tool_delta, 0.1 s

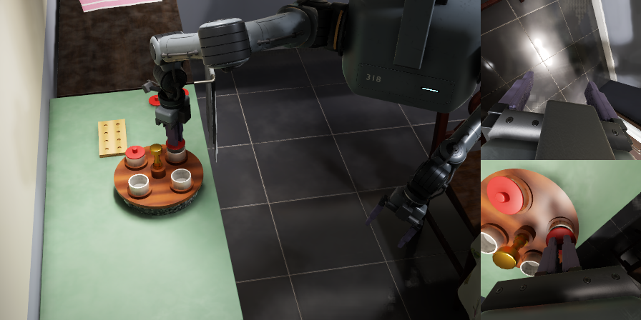R -174 1212 1402, 0 100 0, 48 0 88, 12. L 396 1404 1242, -45 89 -12, -82 -35 46, 94. Base. Camera 2193, 0 68 74, 100 0 0

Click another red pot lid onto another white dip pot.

R499499503500500500488 L500500500 B500500500
